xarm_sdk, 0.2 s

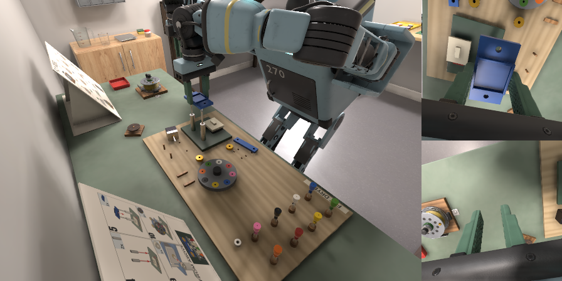R 402 -310 231, 0 0 -100, 3 100 0, 26. L 506 -10 201, -1 1 -100, 100 4 -1, 47. Base. Camera 800 510 522, -42 -65 -64, -83 56 -3
right.set_servo_cartesian([402.0, -310.2, 231.2, -179.8, 0.1, 178.5])
right.set_gripper_position(199)
left.set_servo_cartesian([506.2, -9.5, 201.2, -179.7, -0.7, 92.0])
left.set_gripper_position(364)
base.move(0.0, 0.0, 0.0)

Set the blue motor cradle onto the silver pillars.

right.set_servo_cartesian([402.2, -309.9, 231.5, -179.8, 0.2, 178.5])
left.set_servo_cartesian([499.7, -51.8, 195.4, -180.1, -0.4, 90.6])
left.set_gripper_position(289)
base.move(-0.1, -0.1, 0.0)
